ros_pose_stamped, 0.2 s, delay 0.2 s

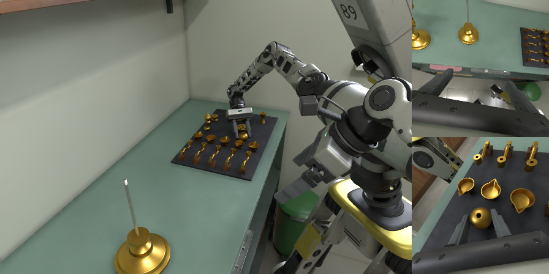R 104 -561 32, 14 71 -69, 98 -19 0, 43. L 313 47 326, 37 -44 -82, -76 -65 0, 110. Base. Camera 593 381 665, -27 -81 -52, -94 34 -3
right_pose: {position: {x: 0.1038, y: -0.5609, z: 0.0322}, orientation: {x: -0.711, y: -0.584, z: -0.301, w: 0.250}}
right_gripper: {position: 0.0431}
left_pose: {position: {x: 0.3132, y: 0.0468, z: 0.3265}, orientation: {x: 0.865, y: -0.401, z: 0.275, w: 0.125}}
left_gripper: {position: 0.1100}
base: {forward: 0.0000, left: 0.0000, turn_left: 0.000}

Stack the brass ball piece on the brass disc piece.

right_pose: {position: {x: 0.1133, y: -0.5528, z: 0.0630}, orientation: {x: -0.711, y: -0.585, z: -0.301, w: 0.250}}
right_gripper: {position: 0.0330}
left_pose: {position: {x: 0.3133, y: 0.0467, z: 0.3267}, orientation: {x: 0.865, y: -0.401, z: 0.275, w: 0.125}}
